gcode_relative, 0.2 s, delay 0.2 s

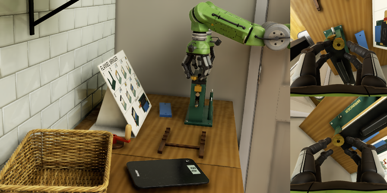R 630 -131 1104, 0 0 -100, 58 82 0, 35, tips 18 -25 146, 18 25 147, -18 24 146, -18 -24 146. L 646 92 1103, 0 0 -100, 94 -35 0, 36, tips 19 26 147, 18 -26 147, -18 -24 146, -18 24 146. Base. Camera 581 1712 1442, 16 -95 -26, -98 -18 5

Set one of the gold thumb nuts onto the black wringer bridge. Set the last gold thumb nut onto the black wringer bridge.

T1 G91 G1 X-0.4 Y7.7 Z-0.2 A0.0 B-0.4 C23.7 S34.7
T1 M100 (middle) 0.0 1.0 0.4
T2 G91 G1 X6.6 Y2.9 Z-0.1 A0.1 B0.1 C24.1 S35.8
T2 M100 (middle) 0.0 -1.1 0.0
